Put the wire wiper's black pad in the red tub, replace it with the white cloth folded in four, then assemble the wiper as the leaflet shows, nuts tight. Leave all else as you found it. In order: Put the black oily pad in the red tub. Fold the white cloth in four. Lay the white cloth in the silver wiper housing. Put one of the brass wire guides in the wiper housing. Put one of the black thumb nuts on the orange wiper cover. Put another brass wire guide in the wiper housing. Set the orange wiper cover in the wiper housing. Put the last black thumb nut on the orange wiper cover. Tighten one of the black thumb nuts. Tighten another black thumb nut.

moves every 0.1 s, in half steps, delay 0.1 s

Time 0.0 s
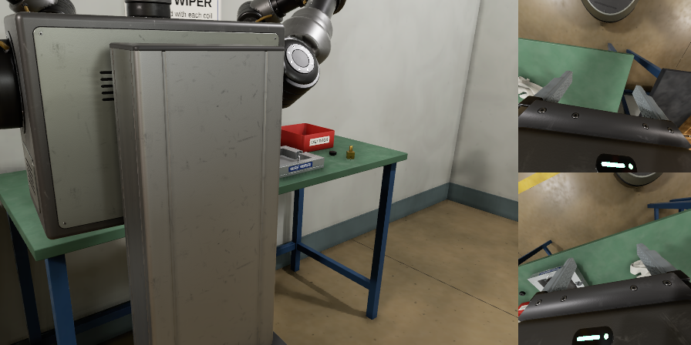C518 R495564551500600500417500445110e544465526 L394567489500600500417500445110e366459445

hold
L505500496500484500500
L512500492500458500500
L518500487500438500500
L520500486500432500500
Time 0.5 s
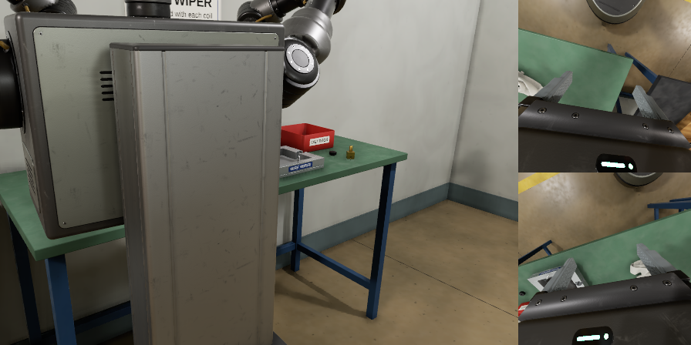C518 R495564551500600500417500445110e544465526 L396567488500600500427500432110e365460445

L520500486500430500500
L520500486500430500500
L520500486500430500500e502502504
L520500486500430500500e503502503
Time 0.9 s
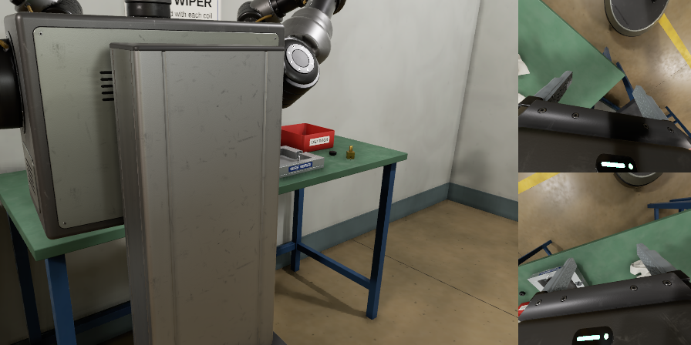C518 R495564551500600500417500445110e544465526 L399567485500600500465500406110e364461446

L515500491500446500500e503500503
L508500494500472500500
hold
hold
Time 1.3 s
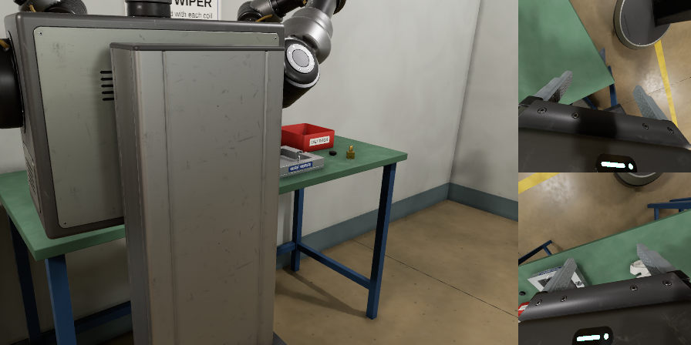C518 R495564551500600500417500445110e544465526 L402567484500600500494500400110e365461446

hold
B500500498
B501500491
B502500482
B503500472
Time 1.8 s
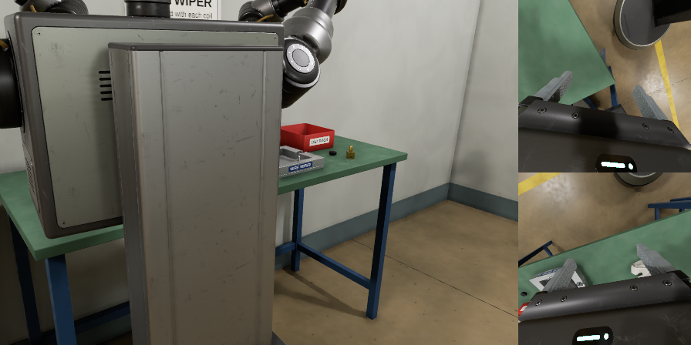C518 R497564550500600500416500446110e545465525 L403567485500600500492500400110e365461447

R503500501 L503500501 B503500463
R504500500 B504500455
L504500500 B505500447
B507500440
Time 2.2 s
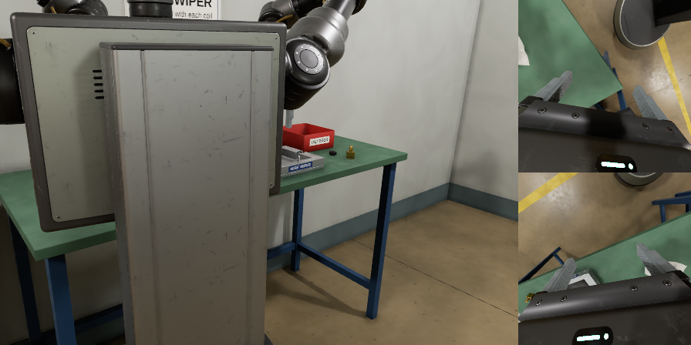C518 R512564548500600500410500455110e556465518 L412567493500600500481500402110e370461458

R502500499 B507500433
B507500428
B507499423
L502498499 B508499418
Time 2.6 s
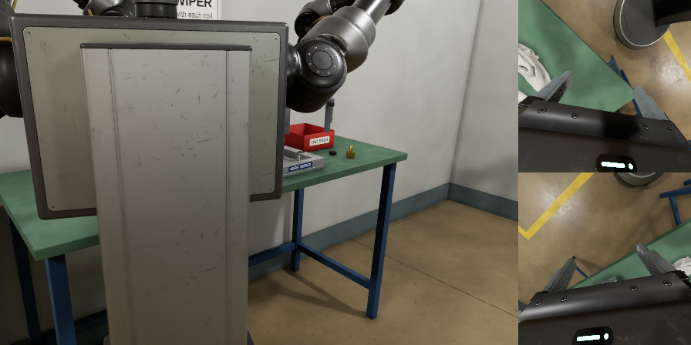C518 R539564539500600500404500474110e575465502 L429567505500600500463500407110e381461478

B509499416
B509499416
B509499415
R499500498 B508499415
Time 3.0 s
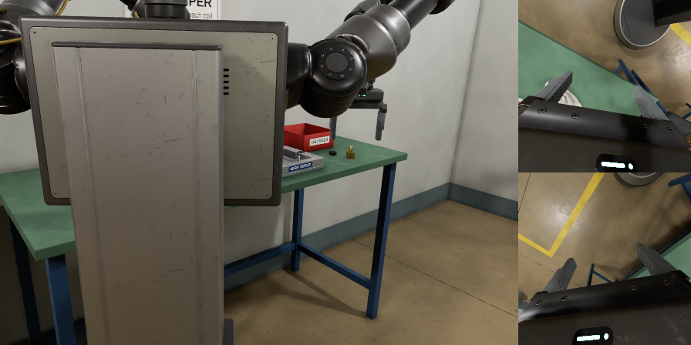C518 R569564521500600500400500498110e595465476 L454567515500600500441500419110e400461500

B508499416
B508499418
B508499422
B508499426
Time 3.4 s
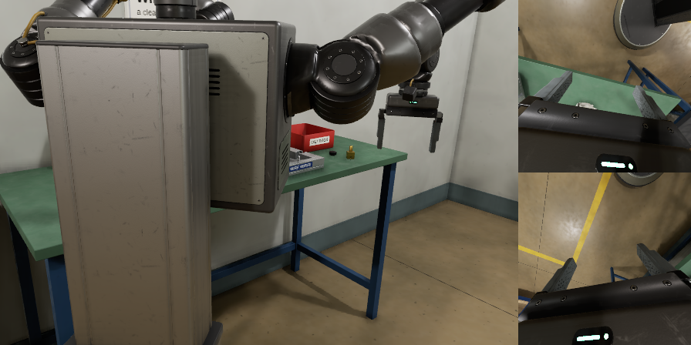C518 R593564496500600500402500522110e608465446 L480567517500600500424500436110e425461517

B507499431
R498498501 B506500436
R498498501 B505500443
B505500450
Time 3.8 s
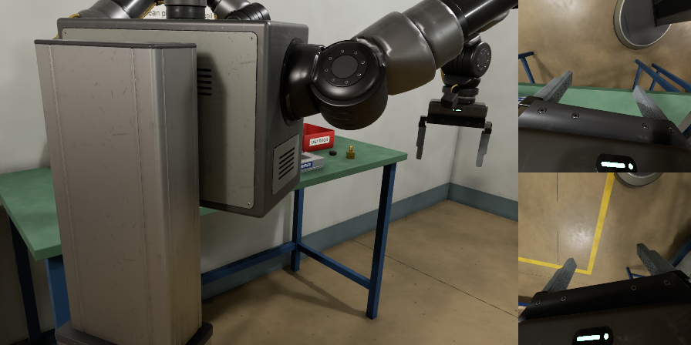C518 R607564473500600500409500541110e612465420 L501567516500600500412500452110e448461526

L496500500 B504500458
L496500502 B503500467
R497500503 B502500476
B502500485
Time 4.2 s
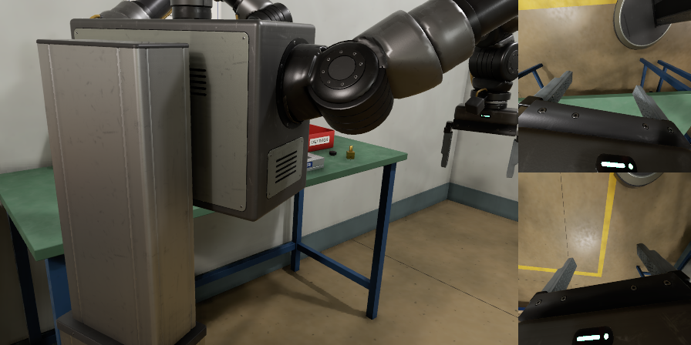C518 R614564458500600500414500551110e613465403 L513567512500600500408500462110e462461529

R497498503 L496500502
B505500500
B512500502
L501500502 B522500503
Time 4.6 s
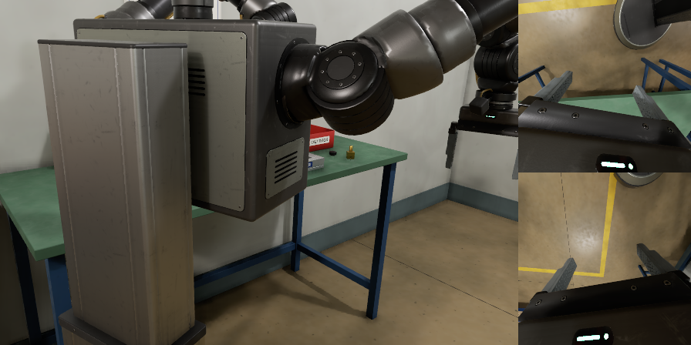C518 R615563457500600500415500552110e613465401 L515567513500600500407500464110e466461530

B530500505
B538500506
B545500507
B552500508
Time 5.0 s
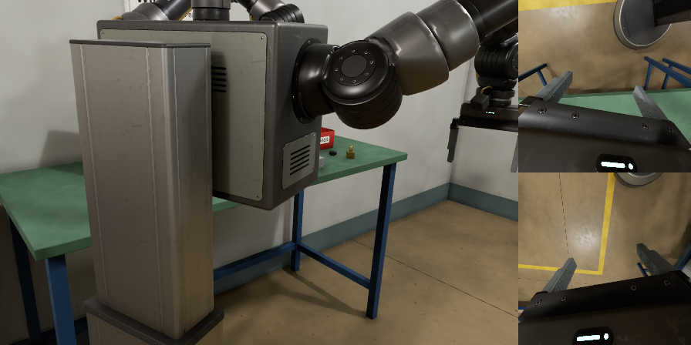C518 R621564470500600500414500551110e619465412 L521567525500600500407500463110e470461540

B559500509
B563501509
B568501509
B571501509
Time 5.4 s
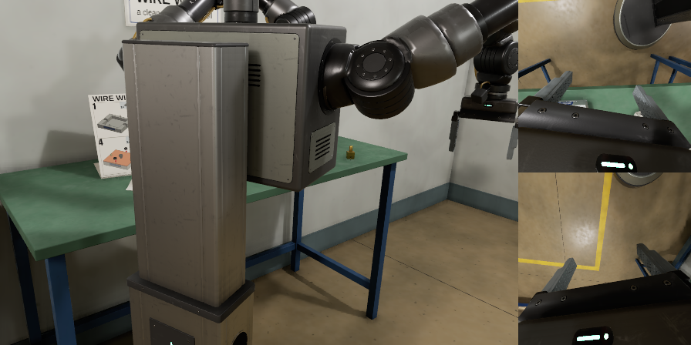C518 R633564495500600500413500549110e631465436 L531567547500600500408500460110e480461560

B574500508
R500500500 B574501509
B574501509
B574501510
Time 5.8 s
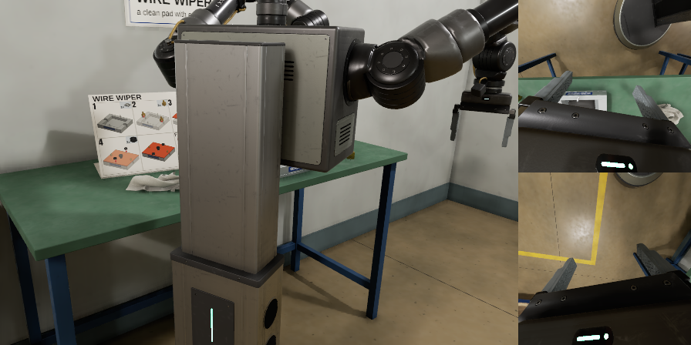C518 R646564526500600500412500547110e646465465 L543567575500600500409500458110e491461586

L498500501 B572500508
B568500508
B564500508
B558501509
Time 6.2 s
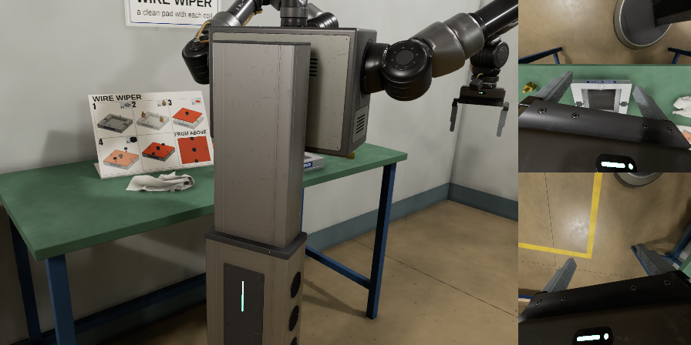C518 R659564555500600500411500545110e660465496 L554567602500600500410500456110e502461613

B553500508
B547500506
B539500504
B531500505
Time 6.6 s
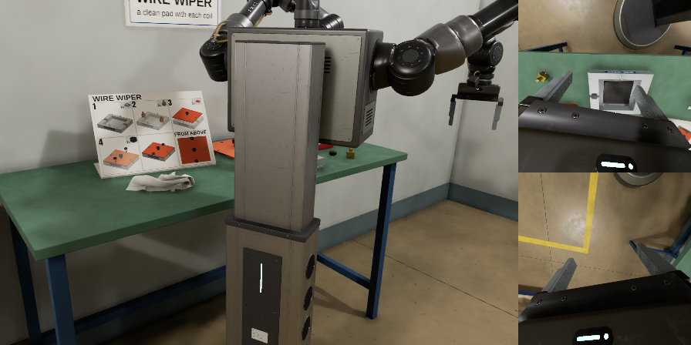C518 R667564577500600500410500543110e670465519 L561567622500600500411500454110e510461632

B523500503
B514500502
hold
B500500504
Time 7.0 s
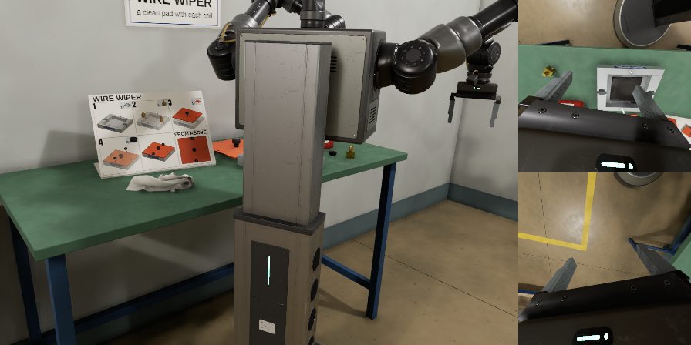C518 R670564586500600500409500542110e674465530 L564567630500600500412500453110e513461641

B499500511
B499500521
B499500530
R498500505 L498502505 B499500539
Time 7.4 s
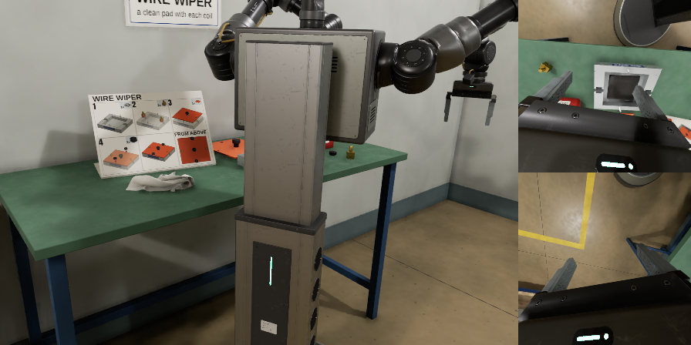C518 R667564591500600500408500538110e674465534 L560567630500600500414500450110e510461641

R497500503 B499500546
R496498502 L496500500500498500500 B498500553
B497500560
B498500566
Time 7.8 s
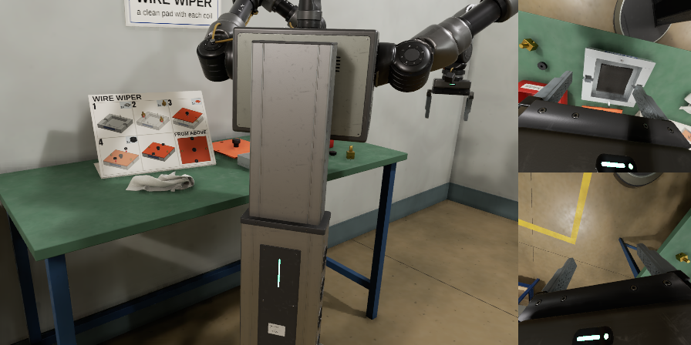C518 R657564609500600500403500525110e672465552 L545567634500600500422500438110e495461637

R498500501 B498500572
B498500577
L498500501 B497500581
B497500583
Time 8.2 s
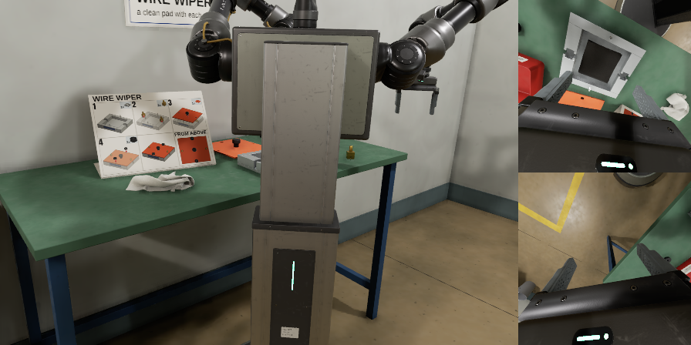C518 R637564634500600500400500505110e664465580 L523567634500600500437500423110e474461627

R497498499 B497500586
B497500587
B497500587
L498500501 B497500586
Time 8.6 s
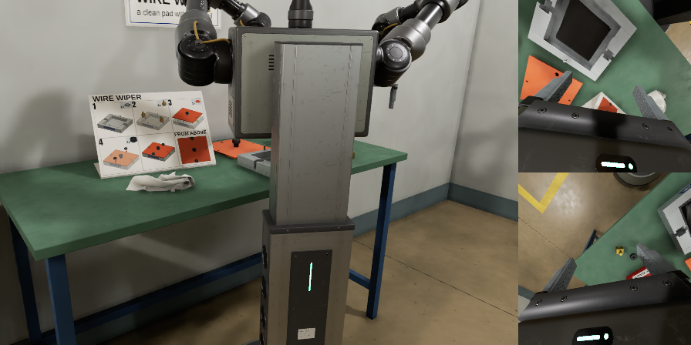C518 R608564656500600500402500480110e647465611 L497567628500600500458500409110e452461610

B498500586
B498500584
B497500580
B497500575
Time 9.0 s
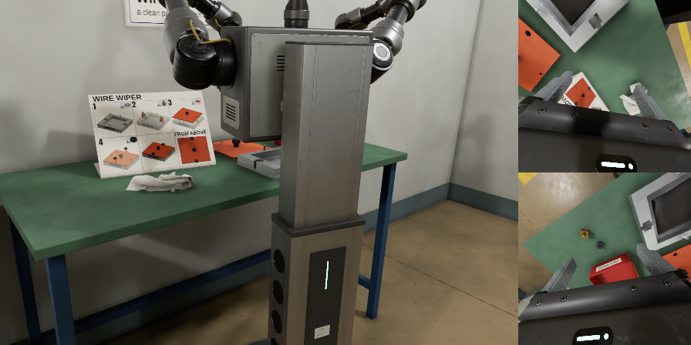C518 R575564671500600500410500457110e624465636 L474567617500600500481500402110e434461588

B498500571
R504498498 B498500565
B498500560
B498500553
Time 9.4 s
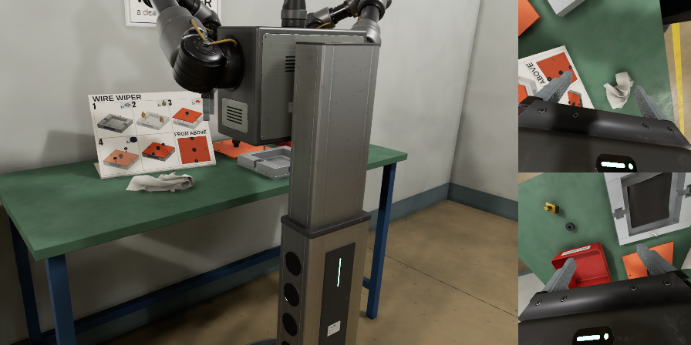C518 R546564676500600500420500440110e600465652 L458567603500600500501500400110e424461566

L502500499 B499500544
R502500499 L503500501 B499500537
B499500528
B499500520
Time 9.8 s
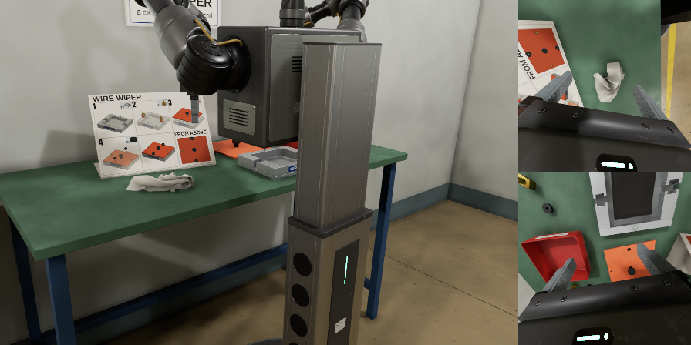C518 R527564676500600500428500430110e582465660 L449567593500600500513500401110e420461551

R504500500 B499500511
R504500500 L503498501
hold
hold
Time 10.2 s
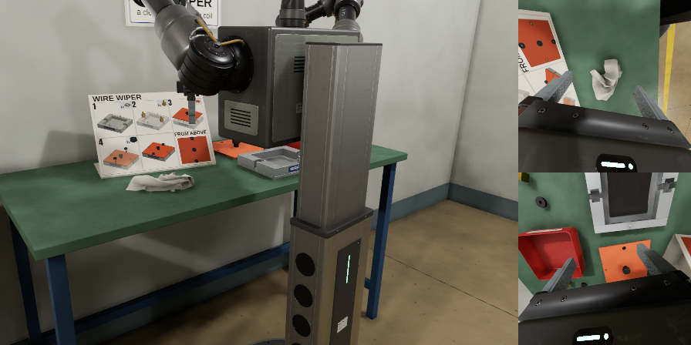C518 R524564676500600500430500428110e578465662 L447567591500600500516500401110e419461547

hold
hold
hold
hold
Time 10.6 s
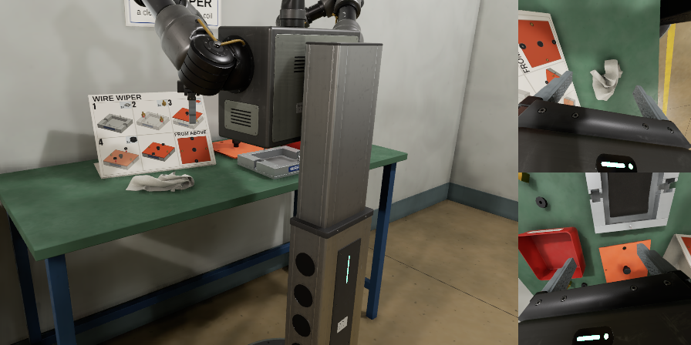C518 R524564676500600500430500428110e578465662 L448567591500600500516500401110e420461547

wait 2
R503498501
R506496504502502499500
R511494506503502501500
R518492509503504501500
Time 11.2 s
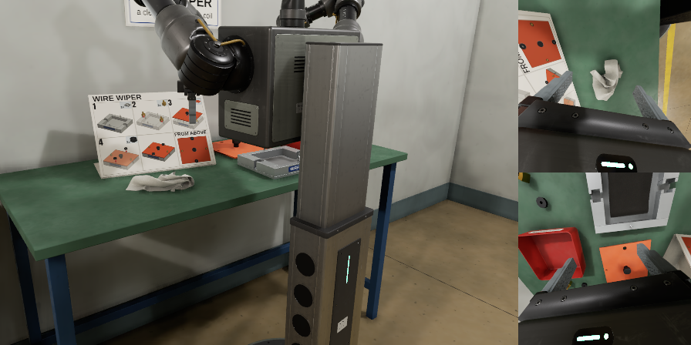C518 R525563676500600500430500429110e578465662 L448567591500600500516500401110e420461547

R525490511503506503500e525494488
R530488513505508502500e528490485
R533488514505508502500e534490484
R537486514506508504500e541494483
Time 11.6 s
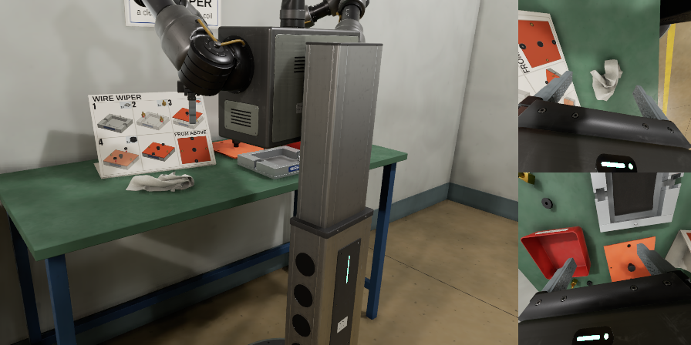C518 R529562679499600503427501431110e583464660 L448567591500600500516500401110e420461547

R542486516506508504500e546494481
R549486515508510503500e552496478
R552488513506512504500e553500477
R553490511507512506500e559504475
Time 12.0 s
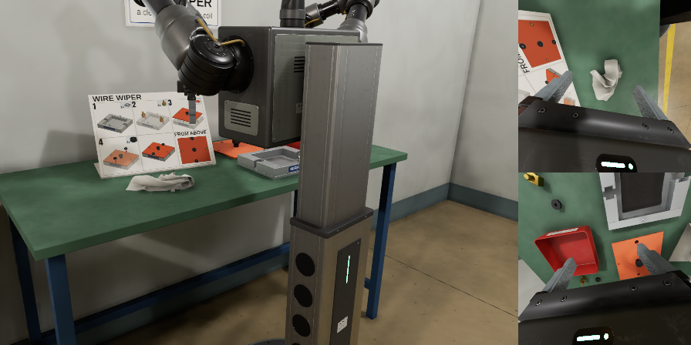C518 R537559681497600507424502435110e592463656 L448567591500600500516500401110e420461547

R553492511507512506500e563508475
R554496506506512508500e564512472
R554500502504512509500e566516472
R552504498504512509500e566522472
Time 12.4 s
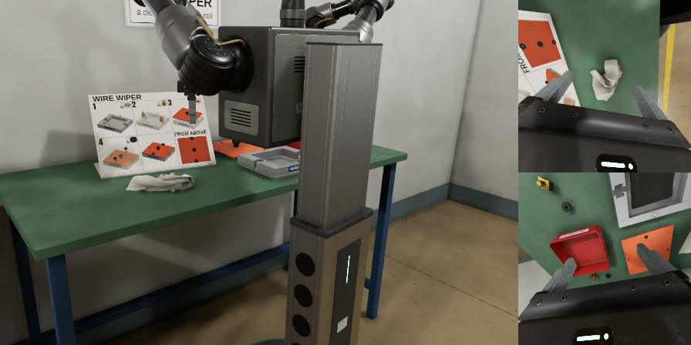C518 R547558683493599511419501442110e604465652 L448567591500600500516500401110e419461547

R548510493502512510500e565532474
R541516490502510510500e563538475
R534520487501508511500
R527526483501506513500
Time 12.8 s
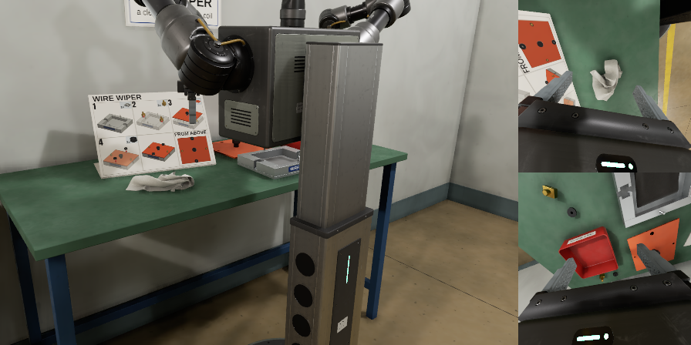C518 R556559683487598514415496448110e617470646 L448567591500600500516500401110e419461547

R519530480500506513500e555556481
R509534476498504514500e551564487
R499536474498500514500e542566491
R488536470498498514500e536570497
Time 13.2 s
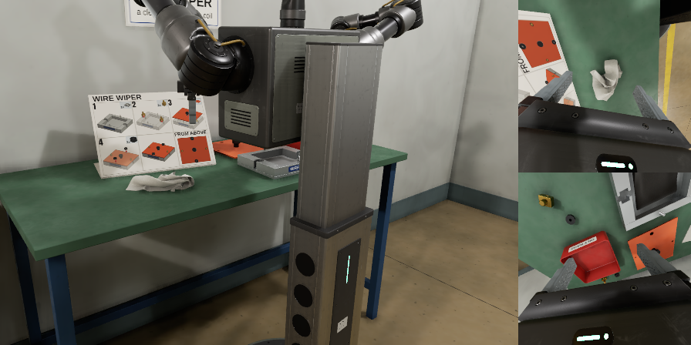C518 R560565679479597515413488452110e628481642 L448567591500600500516500401110e420461547

R477536469498496514500e529568500
R468534469498492514500e520570506
R459532468498490514500e514570511
R452528467500488515500e507572515
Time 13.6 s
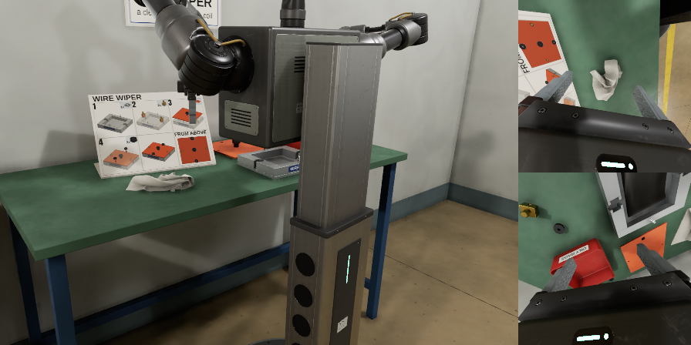C518 R557572673469594512416479450110e634494642 L448567591500600500516500401110e420461547

R445526466502486514500e496564520
R442520465501482513500e491560524
R440516466502480510500e483554530
R436508466503480512500e477546531
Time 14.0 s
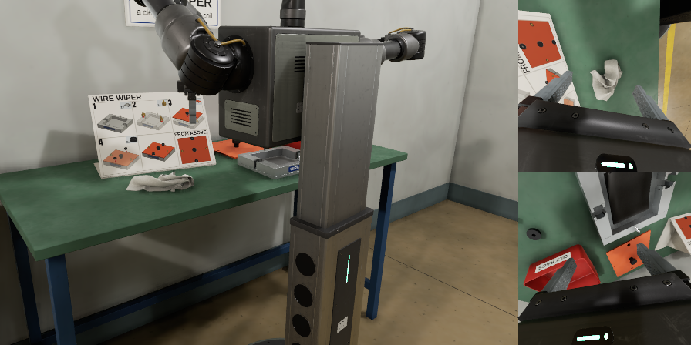C518 R547577667459591510424472442110e634507646 L448567591500600500516500401110e420461547

R429506465503478512500e468540539
R422502459501474511500e455532545
R414500452500470509500
R412498444496466506500e427516560 Le500500500
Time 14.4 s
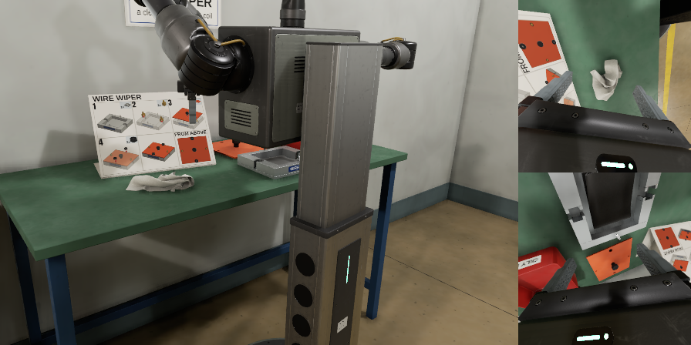C518 R534578660452588505435468431110e627515653 L448567591500600500516500401110e420461547

R419494439494462501500e418502560
R431490437496458495500e411484561
R445490437498458490500e405470557
R461492445500462487500e406462546
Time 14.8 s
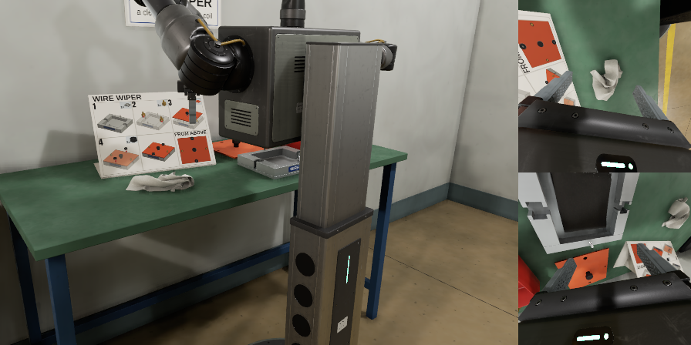C518 R518578649451587490454465418110e612516664 L448567591500600500516500401110e420461547

R475490454503464483500e412448539
R487488466507466481500e416440528
R495486476509470481500e422432518
R501486484510474480500e428430511
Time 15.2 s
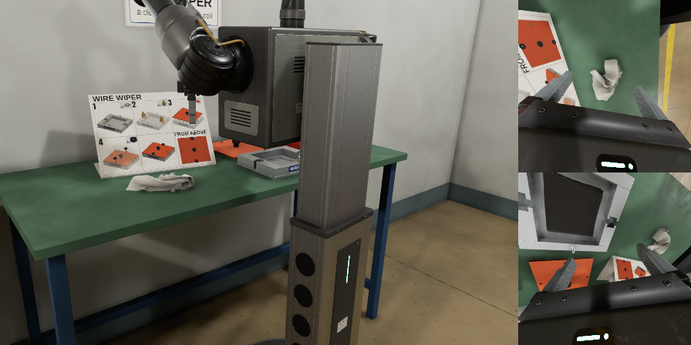C518 R513576640464591482472471409110e595507672 L448567591500600500516500401110e420461547

R507486492512478479500e436430505
R513486500515482480500e442430498
R516484506515484480500e448430493
R518482509513488481500e457434489
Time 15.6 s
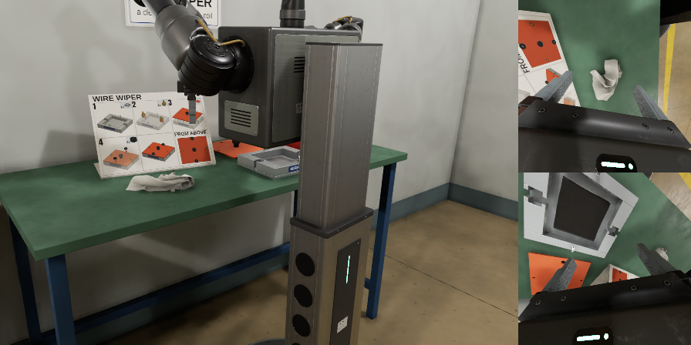C518 R514573638479597485483481403110e583494673 L448567591500600500516500401110e420461547

R518482511512490483500e464440484
R519484513513492485500e470444483
R517484512513494485500e472450487
R515484513511496486500e474456486
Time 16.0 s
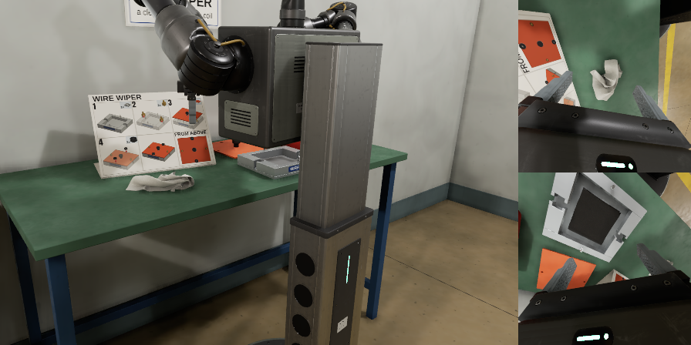C518 R517570641491599492489491401110e576482671 L448567591500600500516500401110e420461547

R512486512508498490500e483464486
R510490508507498492500e488472488
R509492505e493480490
R506494504503498497500
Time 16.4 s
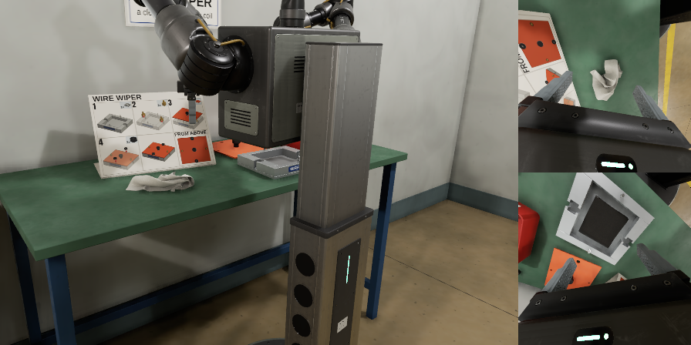C518 R520568643498600499490498400110e572475668 L448567591500600500516500401110e420461547

hold
hold
hold
R500544500500500500470
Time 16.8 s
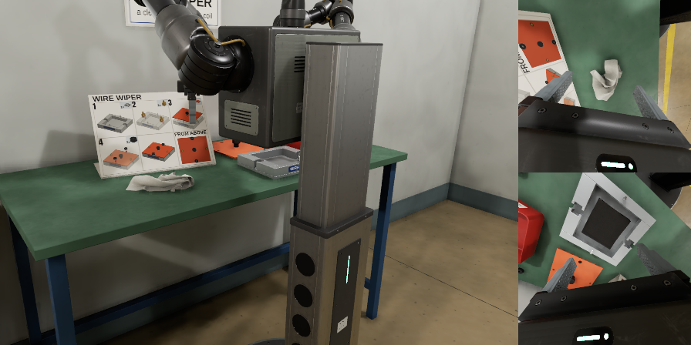C518 R521567643500600500491500400110e572473667 L448567591500600500516500401110e420461547

R500586500
R500614500e454590539
R498608501e461594536
R500586500
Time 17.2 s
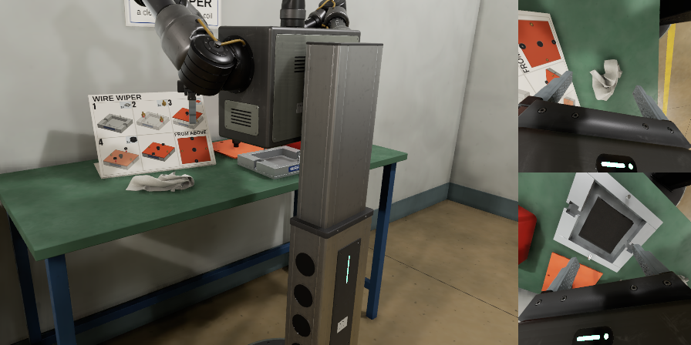C518 R520580643500600500491500400090e566482672 L448567591500600500516500401110e420461547

R502560499
R501542497
R501536497
R500524500
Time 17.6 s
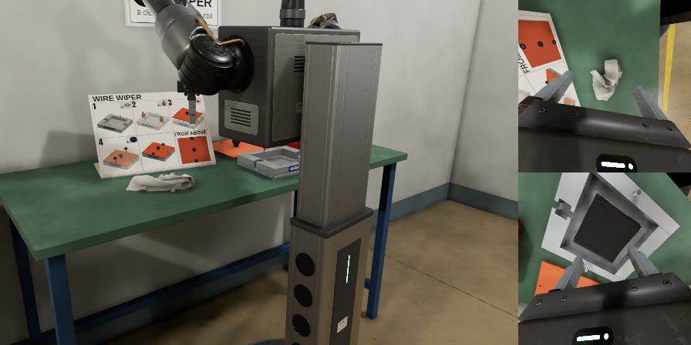C518 R521593643500600500491500400080e562494676 L448567591500600500516500401110e420461547

hold
hold
hold
hold
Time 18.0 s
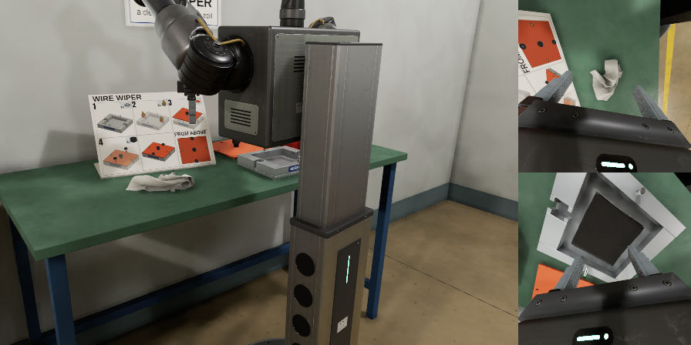C518 R520597644500600500491500400080e562497676 L448567591500600500516500401110e420461547

R499500498
R499506498
R508536494e499542507
R517568490e498574510
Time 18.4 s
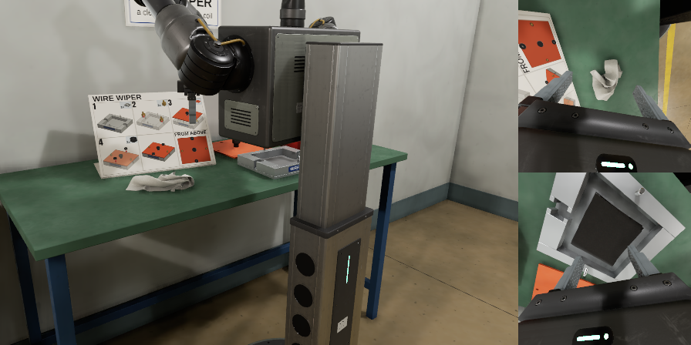C518 R520597643500600500491500400080e561497676 L448567591500600500516500401110e420461547

R517588490
R511584495e494584507
R504564498e498566505
R501542497e505548502
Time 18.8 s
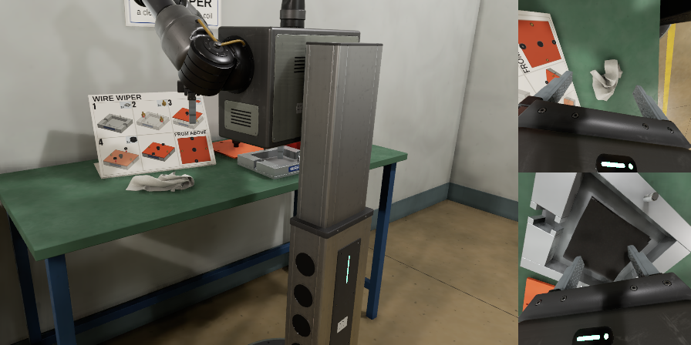C518 R523611642500600500491500400080e561511678 L448567591500600500516500401110e420461547

R499520498e504524500
Re504512500
hold
hold
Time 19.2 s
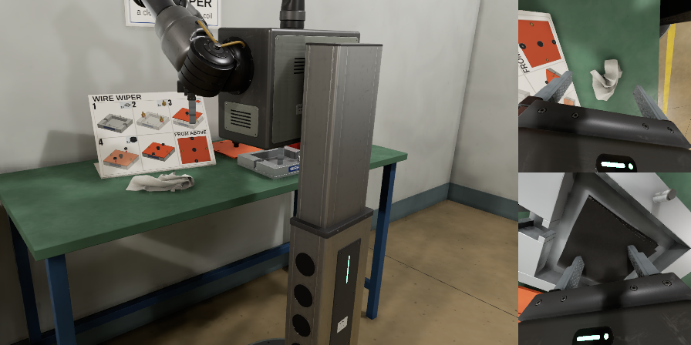C518 R523616642500600500491500400080e562517678 L448567591500600500516500401110e420461546

hold
R500504500502498499490
R500504500502496499490
R500504500502498499490
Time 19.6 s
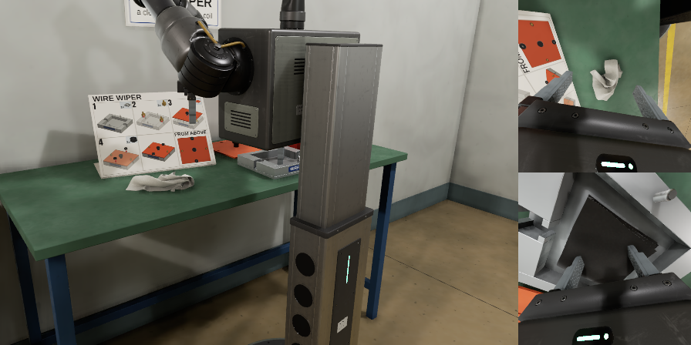C518 R523616642500600500491500400080e562517678 L448567591500600500516500401110e420462546

R501504502500502500490
R501504502500504500490
R501504502500504500490
R501504502502502499500
